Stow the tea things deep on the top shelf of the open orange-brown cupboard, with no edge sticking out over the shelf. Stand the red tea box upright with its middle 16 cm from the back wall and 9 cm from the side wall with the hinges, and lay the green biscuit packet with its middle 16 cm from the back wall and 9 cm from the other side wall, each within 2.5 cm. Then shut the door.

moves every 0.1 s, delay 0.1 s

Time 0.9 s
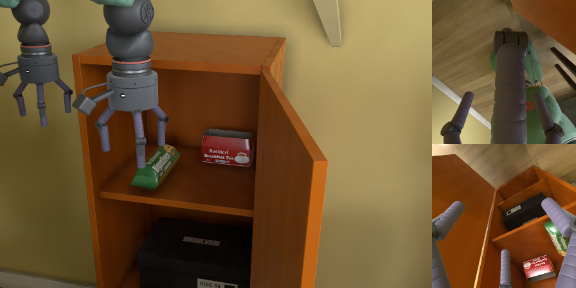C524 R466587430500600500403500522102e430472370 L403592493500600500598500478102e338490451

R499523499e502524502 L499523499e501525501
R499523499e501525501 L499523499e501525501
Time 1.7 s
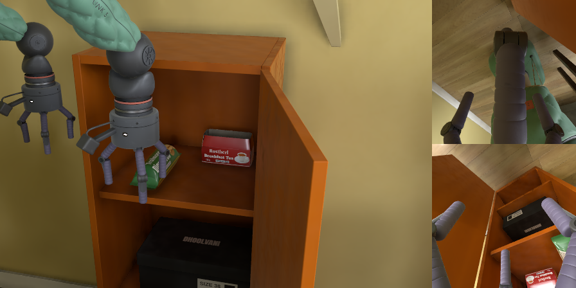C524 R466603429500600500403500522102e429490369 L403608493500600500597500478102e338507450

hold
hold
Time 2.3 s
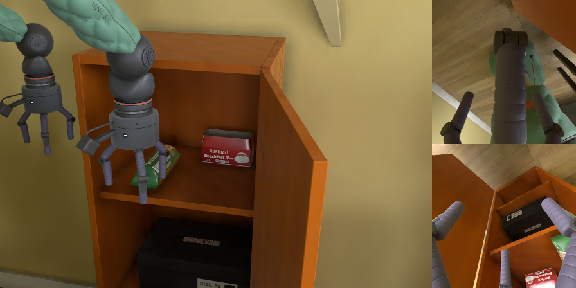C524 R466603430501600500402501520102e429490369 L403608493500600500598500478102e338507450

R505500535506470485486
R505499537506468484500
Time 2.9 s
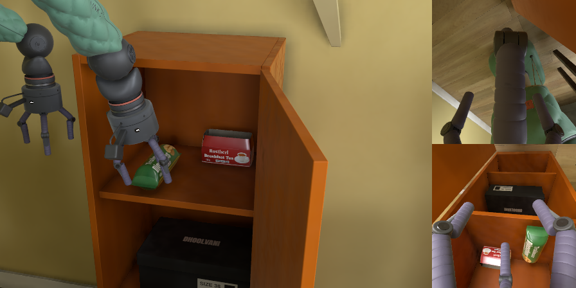C524 R470603450525595519412530464082e432491374 L403608493500600500598500478102e338507450

R505498538507468484495
R504498538507468484500
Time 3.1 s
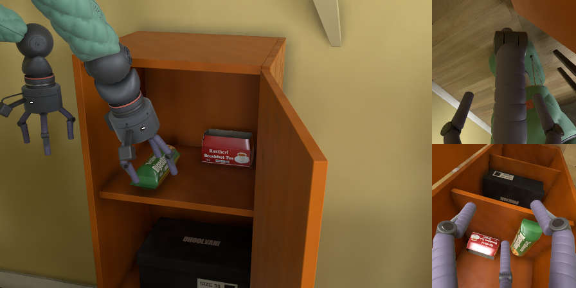C524 R471604455528593525420537452078e433492375 L403608493500600500598500478102e338507450

R504498538507468484495
R504498537506468484500
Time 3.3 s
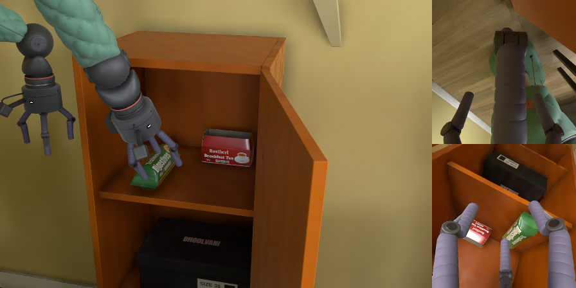C524 R473604462531589535435546439073e434493377 L403608493500600500598500478102e338507450

R505498537506469483496
R505498537506469483500
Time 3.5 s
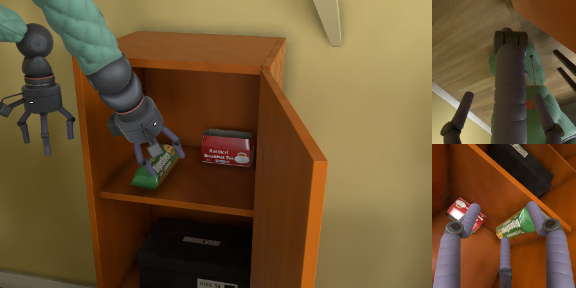C524 R474604471531583546458556428066e435495381 L403608493500600500598500478102e338507450

R506498537505469482495
R507498537504470481500
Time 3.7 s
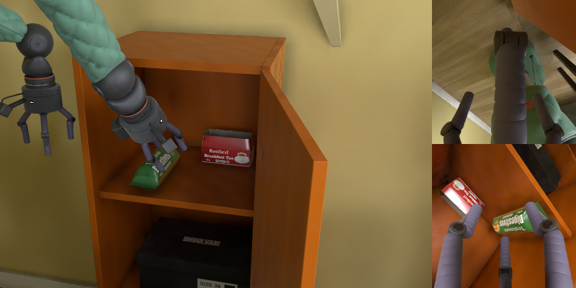C524 R475604476531579552473560425064e436496382 L403608493500600500598500478102e338507450

R508498537504470480495
R509498537504471479500
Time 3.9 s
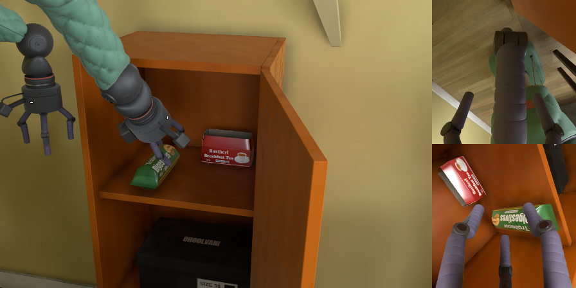C524 R476604483529575560495563423059e436500384 L403608493500600500598500478102e338507450

R510498537503472477496
R510498537503473476500
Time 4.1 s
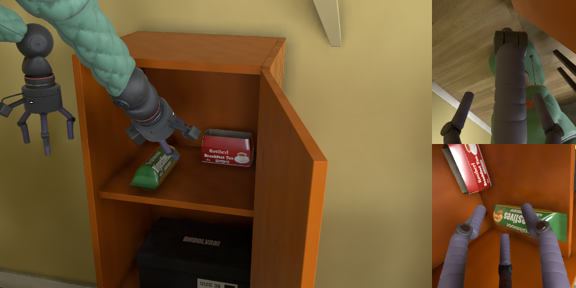C524 R478604490526570566517564425054e436506386 L403608493500600500598500478102e338507450

R511497536503474475496
R512497536503474475500
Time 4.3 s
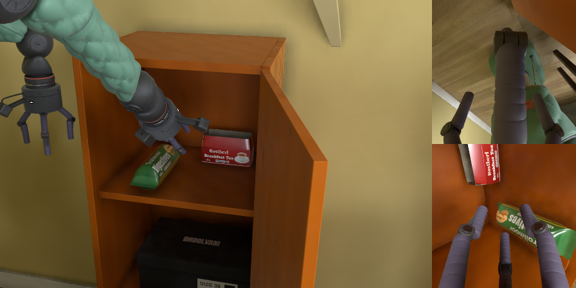C524 R480604498523565572544560433048e434517389 L403608493500600500598500478102e338507450

R513497535503475474495
R514498535502476473500e502540521
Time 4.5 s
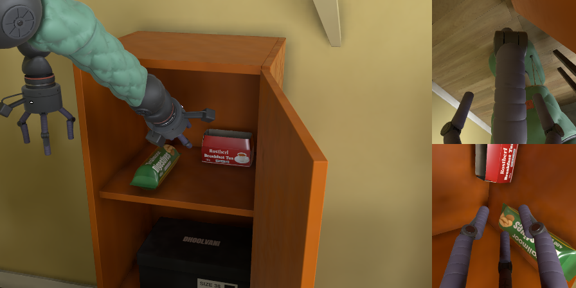C524 R482604503522562576558554439046e433521391 L403608493500600500598500478102e338507450

R515498535503478472496e506534523
R516497536503479471500e509530525
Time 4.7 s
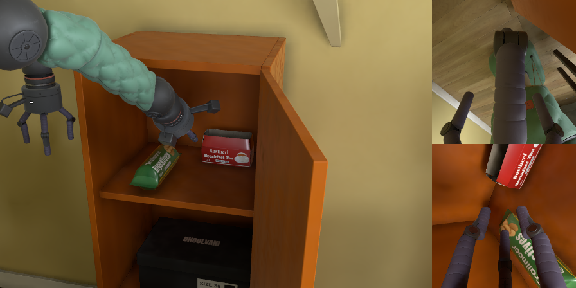C524 R484604510519558579574544450041e433528394 L403608493500600500598500478102e338507450

R516497535503480471500e511528526
R514497530503482473500e511523523
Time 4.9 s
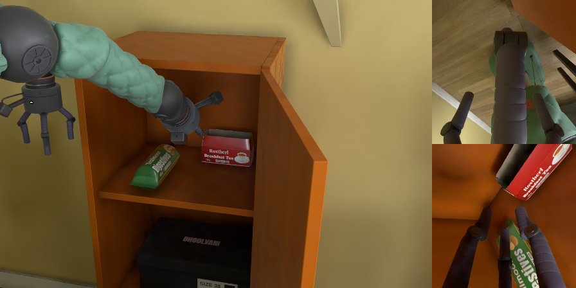C524 R488604518517553583589527464036e436535401 L403608493500600500598500478102e338507450

R512497524503486478500e511517520 L499498499
R508497515502491486500e507512513
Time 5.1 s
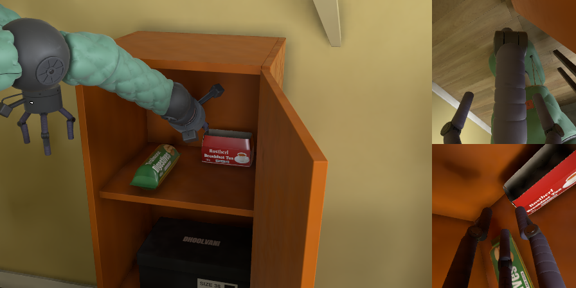C524 R489605522516550585595515473036e437537403 L403609493500600500598500478102e338507450

R504498506501496493497e504507507
R501497501
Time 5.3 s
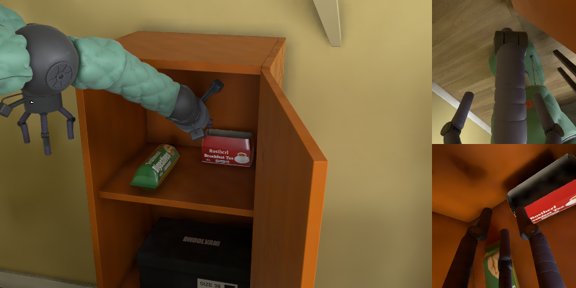C524 R492605526515548587598505480036e439540405 L403608493500600500598500478102e338507450

R500497499
hold
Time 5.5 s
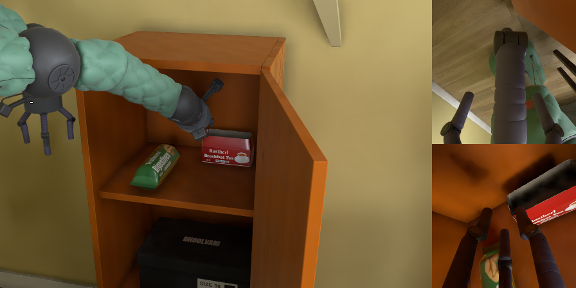C524 R492605526515547587598504481036e439540405 L403608493500600500598500478102e338507450

hold
hold
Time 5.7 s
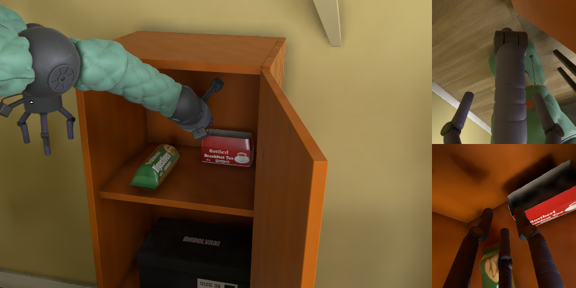C524 R492604526516547587598504481033e439540405 L403608493500600500598500478102e338507450

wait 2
R499496499
R498496499
hold
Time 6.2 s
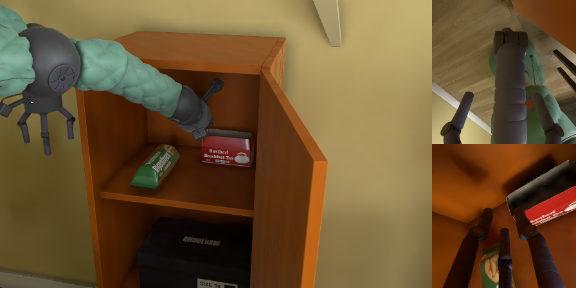C524 R492604526516547587598504480033e439539405 L403608493500600500598500478102e338507450

hold
R499498499
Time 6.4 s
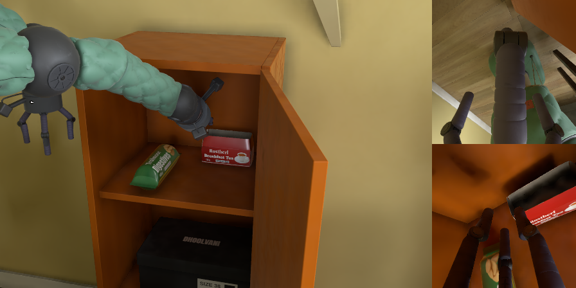C524 R492604526516547587598504480034e439539405 L403608493500600500598500478102e338507450

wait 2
R500503507
R501510516
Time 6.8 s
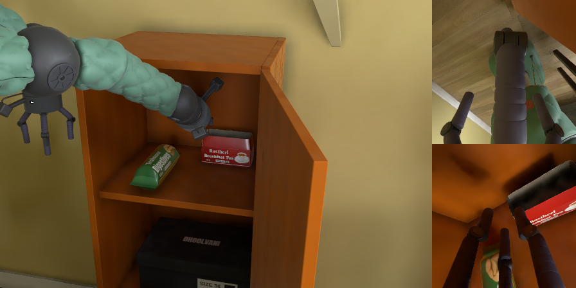C524 R492604526516547587598504480034e439540406 L403608493500600500598500478102e338507450

R501517526
R501521530500501500500
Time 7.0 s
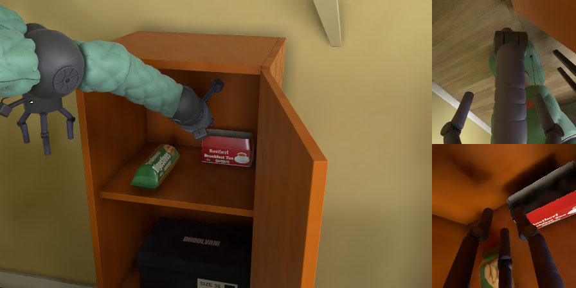C524 R492607531515547587598504481033e441543410 L403608493500600500598500478102e338507450

R501520527
R501519522
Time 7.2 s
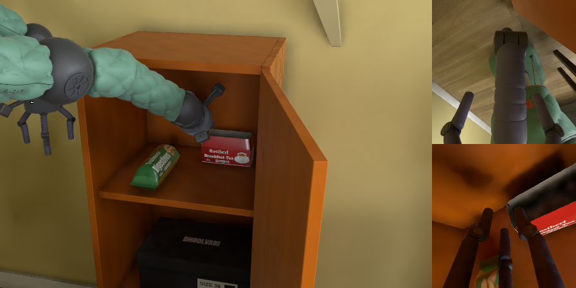C524 R493612536516547587598504480033e442546415 L403608493500600500598500478102e338507450

R501516515
R500514511
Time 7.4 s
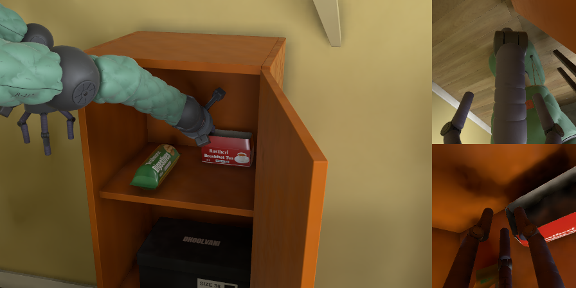C524 R493615539516547587598504480034e443550418 L403608493500600500597500478102e337507450

R500509506
hold
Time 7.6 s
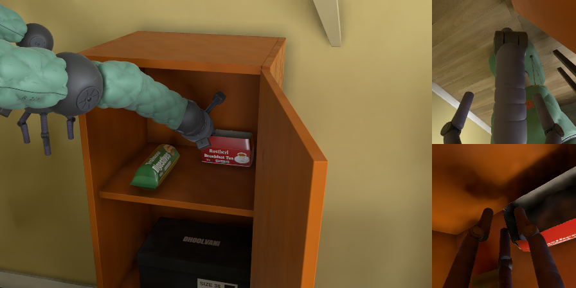C524 R493617541516547587598504480033e443551419 L403608493500600500598500478102e337507450

R500499500
R499498499501500500476
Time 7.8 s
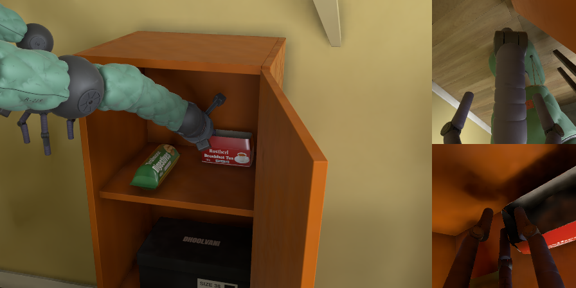C524 R494618541516547587598504480033e443552419 L403608493500600500598500478102e337507450

hold
hold
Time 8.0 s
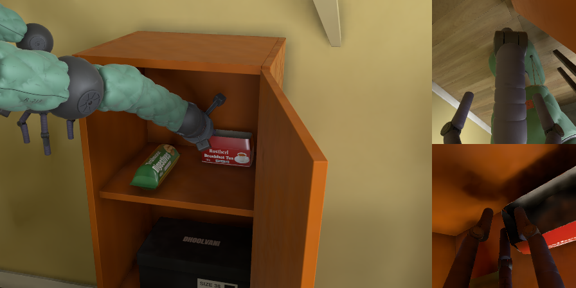C524 R494618541516547587598504480034e443553419 L403608493500600500598500478102e337507450

hold
hold
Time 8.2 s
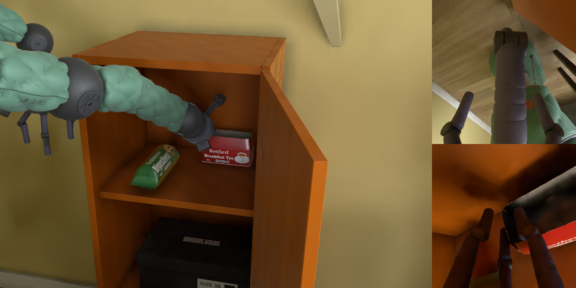C524 R494618541516547587598504480020e443553419 L403608493500600500598500478102e337507450

hold
hold
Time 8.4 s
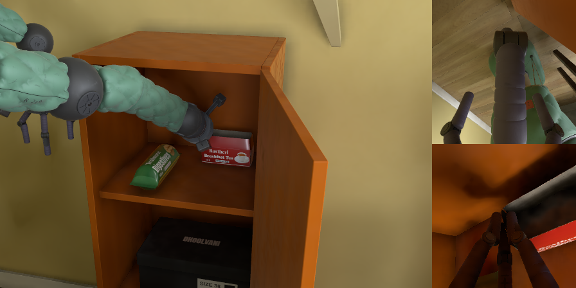C524 R494618541516547587598504480009e443553419 L403608493500600500598500478102e338507450

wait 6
R499498499500500500497
hold
hold
hold
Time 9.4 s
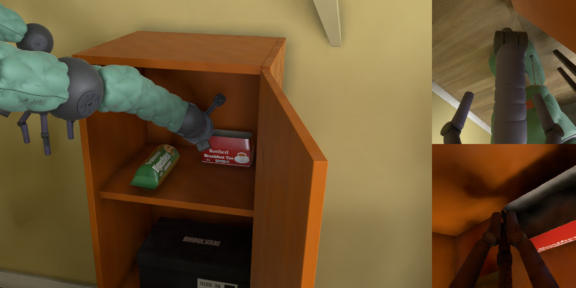C524 R494618541516547587598504480009e443553419 L403608493500600500598500478102e338507450

hold
hold
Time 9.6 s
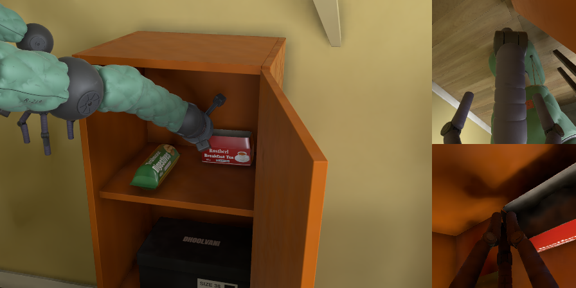C524 R494618541516547587598505480008e443553419 L403608493500600500598500478102e337507450

R499490496
R500484491
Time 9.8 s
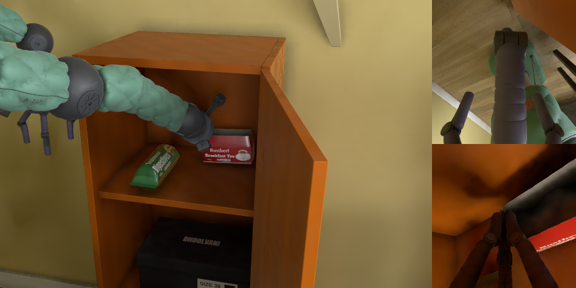C524 R494618541516547587598505480007e443552419 L403608493500600500598500478102e337507450

R501483478
R502488465
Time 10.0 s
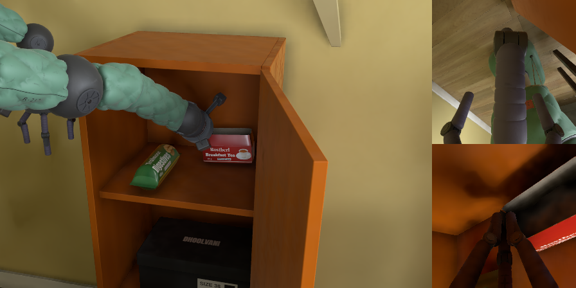C524 R494616540516547587598505480007e443551418 L403608493500600500597500478102e337507450

R502495456
R503497455e495486470
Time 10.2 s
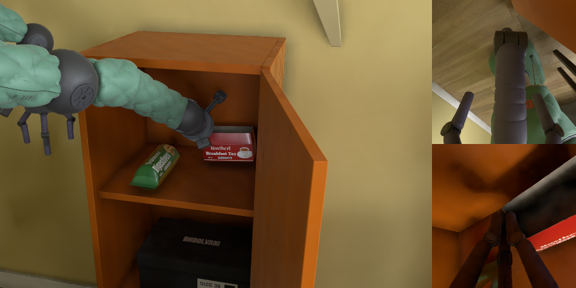C524 R494614535516547587598504480007e442549414 L403608493500600500597500478102e337507450

R502501461e498488477
R502505470e501491485
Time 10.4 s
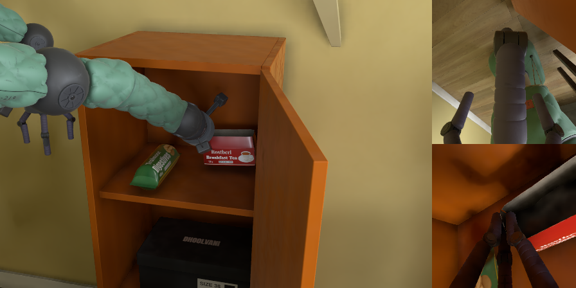C524 R494614527516547587598504480007e440547408 L403608493500600500598500478102e338507450

R500508482e502498493
R500509491499500499516e502502499
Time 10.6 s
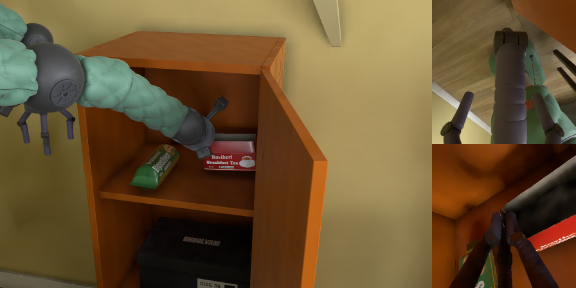C524 R495615521516546587598504480007e440545405 L403608493500600500598500478102e338507450

R499506497e502503502
Re501502502
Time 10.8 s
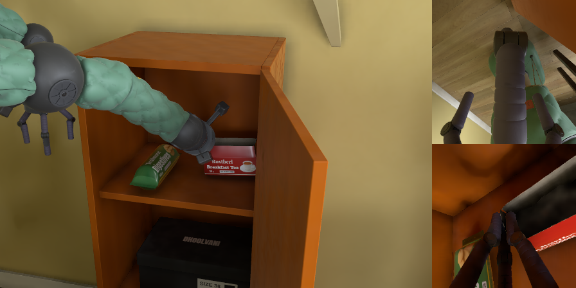C524 R495617519516547587598504480007e440545404 L403608493500600500598500478102e338507450

hold
R499499499
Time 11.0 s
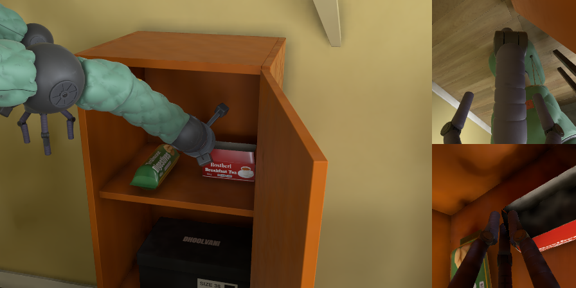C524 R495618519516547587598504480021e440545404 L403608493500600500598500478102e338507450

hold
hold
R499498499
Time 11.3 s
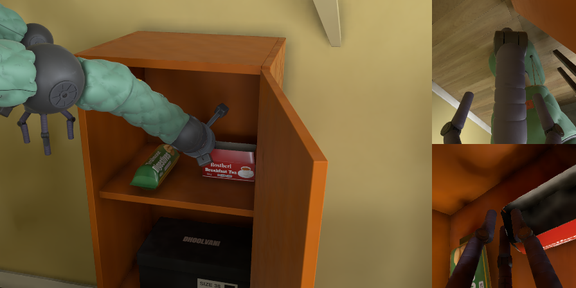C524 R495618519516547587598504480023e440545404 L403608493500600500597500478102e338507450

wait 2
R498490491e501490495
R496482482e499480488
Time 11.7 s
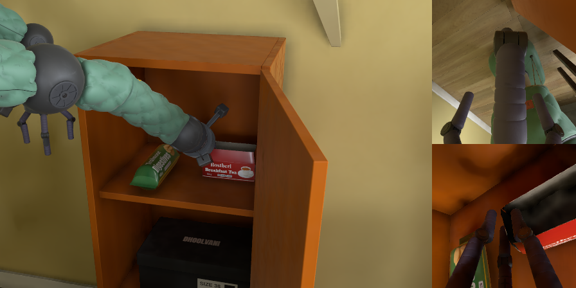C524 R495618519516547587598504480023e440545404 L403608493500600500598500478102e338507450

R495474474e498471482
R494471471501500501508e497467479
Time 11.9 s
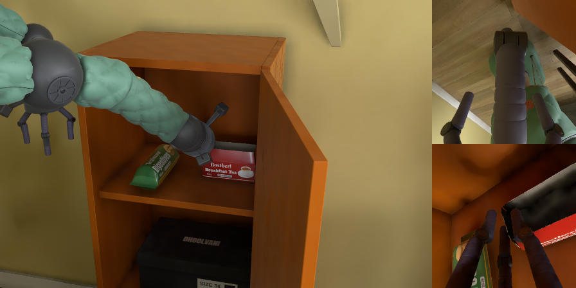C524 R494616516516547587598504480023e440542402 L403609493500600500597500478102e338507450

R489472470500501503500e493468477
R482474470500503505530e486471474
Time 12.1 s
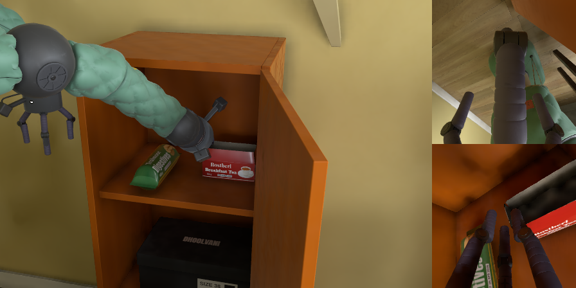C524 R494611511516547587598504479023e439536398 L403608493500600500598500478102e338507450

R470481472500506509500e482473474
R460489477501509514533e480478476
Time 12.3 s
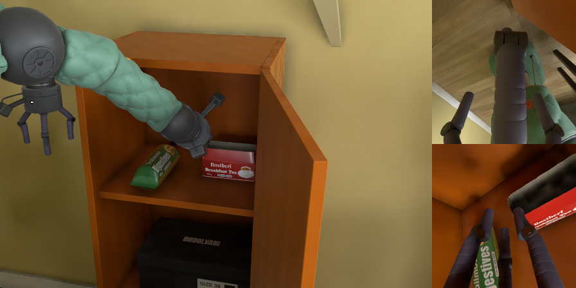C524 R490605505517547587597507477047e435529391 L403608493500600500598500478102e338507450

R455497482500510517500e482483481
R455503486498511518523e484487485
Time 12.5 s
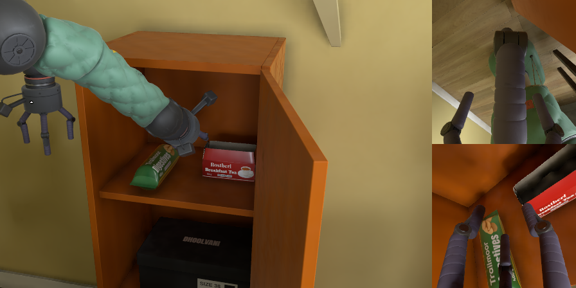C524 R485604502518548586595514473061e433527389 L403608493500600500598500478102e338507450

R458507489496511518500e487490489
R461509492495511517514e490494493
